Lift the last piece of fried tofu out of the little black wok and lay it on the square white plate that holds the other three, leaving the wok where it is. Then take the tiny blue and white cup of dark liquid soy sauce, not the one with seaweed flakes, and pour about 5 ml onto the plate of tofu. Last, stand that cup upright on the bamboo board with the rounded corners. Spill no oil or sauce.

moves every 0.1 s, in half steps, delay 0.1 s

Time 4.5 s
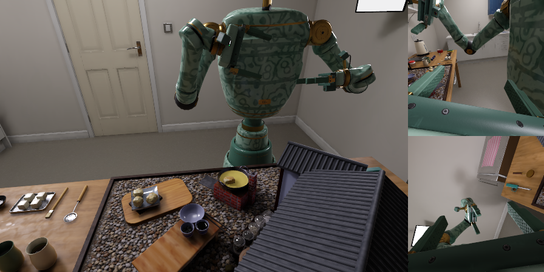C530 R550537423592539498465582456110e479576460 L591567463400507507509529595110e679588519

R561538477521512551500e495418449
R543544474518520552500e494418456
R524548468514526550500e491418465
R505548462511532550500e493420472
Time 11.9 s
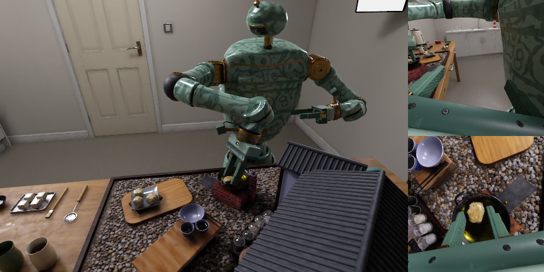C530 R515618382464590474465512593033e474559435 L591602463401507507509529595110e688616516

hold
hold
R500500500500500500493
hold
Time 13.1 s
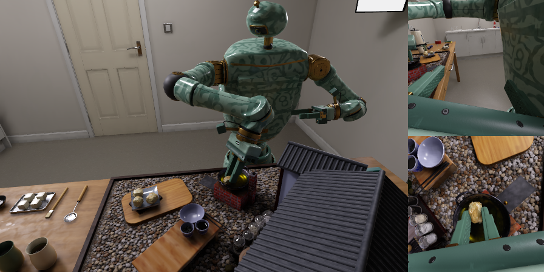C530 R515616382464590475465512593021e475558436 L591602463401507507509529595110e688616516

R500474500
R500472500
R500474500
R499476501
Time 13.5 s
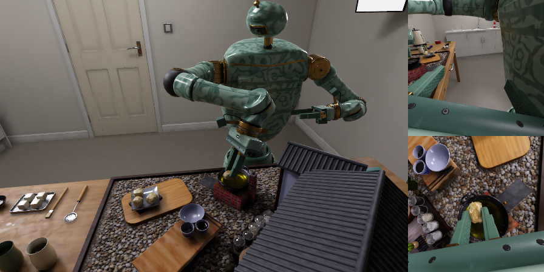C530 R515610382464590475465512593021e475555436 L591602463401507507509529595110e688616516

R500478500
hold
hold
hold
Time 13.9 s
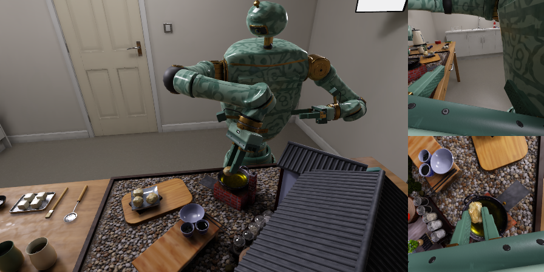C530 R515608382464590475465512593021e475553436 L591602463401507507509529595110e688616516

R485498502500494500500
R465496503501488501500
R444496505501482501500
R431496505503478503500
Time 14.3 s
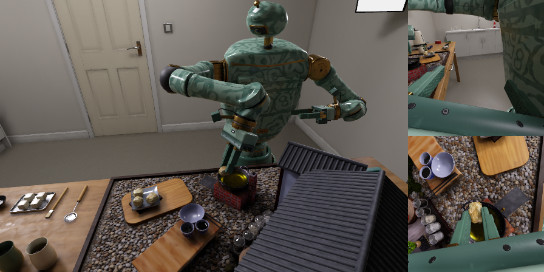C530 R508607382465590472458511590020e468553439 L592602463401507507509529595110e688616516

R414498505503474503500
R404500507504470504500
R398504508504468504500
R397506506504466504500
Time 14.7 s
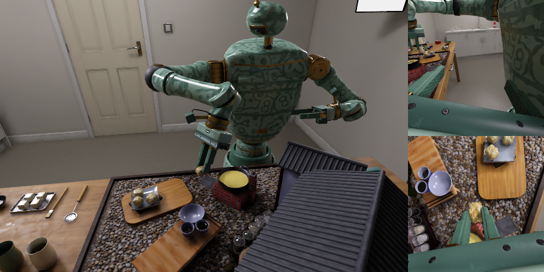C530 R489608383469590468439507579020e453555451 L591602463401507507509529595110e688616516

R398512508504466504500
R398516508504468504500
R401518507504470504500
R407518507504470504500
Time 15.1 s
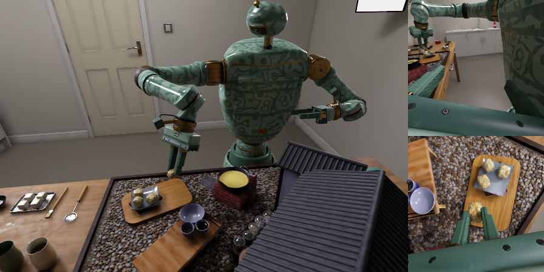C530 R468611384475590465422503562020e441559464 L591602463401507507509529595110e688616516

R420516508503474503500
R435512506503480503500
R453508504503486503500
R469504504501490501500
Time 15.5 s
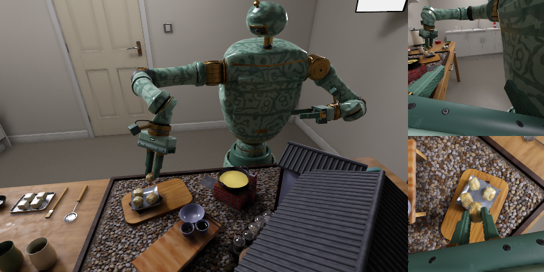C530 R453614385479591463413500549020e437562472 L591602463401507507509529595110e688616516

R485502502
R493500502499498501500
hold
hold
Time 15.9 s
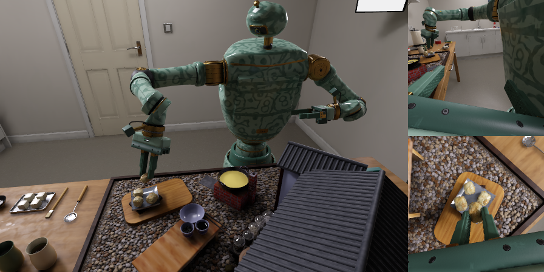C530 R451614385480591463411499546020e436563474 L591602463401507507509529595110e688616516

R504510498
R506524497
R506534497500502500500
R506534497
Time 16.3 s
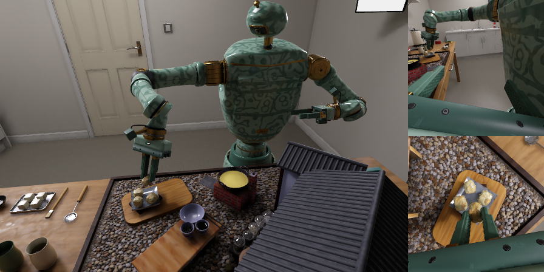C530 R452618385480591463412499547020e436563473 L591602463401507507509529595110e688616516

R506530500
R503522500
R503518500
R500516500500500500513
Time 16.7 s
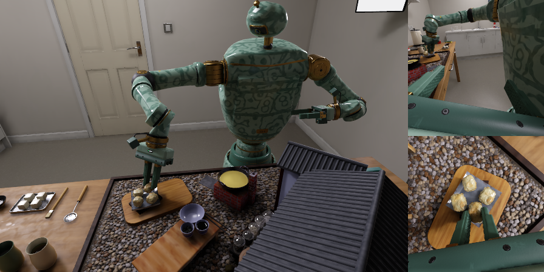C530 R453624384480591463412500547020e437565471 L591602463401507507509529595110e688616516

R500510500
hold
R501498501
hold
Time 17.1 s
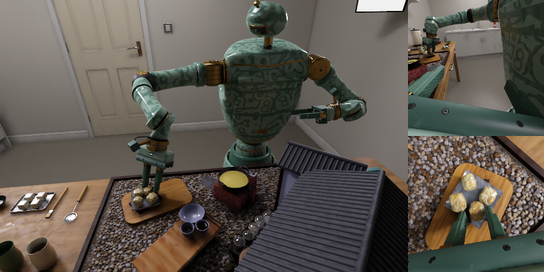C530 R453626384479591463412499547033e437566471 L591602463401507507509529595110e688616516

hold
hold
hold
hold
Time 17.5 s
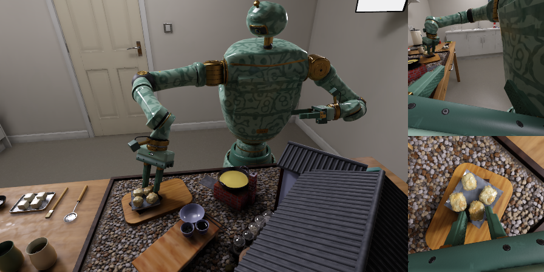C530 R453626384479591463412499547033e437566471 L591602463401507507509529595110e688616516

R499498501
hold
hold
hold
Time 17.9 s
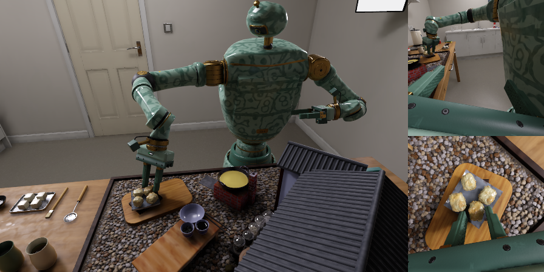C530 R453626384479591463412499547033e437566471 L591602463401507507509529595110e688616516

R503480503
R504462504e497484506
R507448504501496501500e499478504
R513444498503490503500
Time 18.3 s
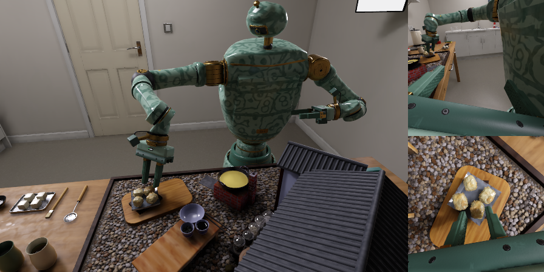C530 R454619385480591463411499546033e437563472 L591602463401507507509529595110e688616516

R525456482506478508500
R537472466509464514503
R547484454512452516500
R553488448512446519503
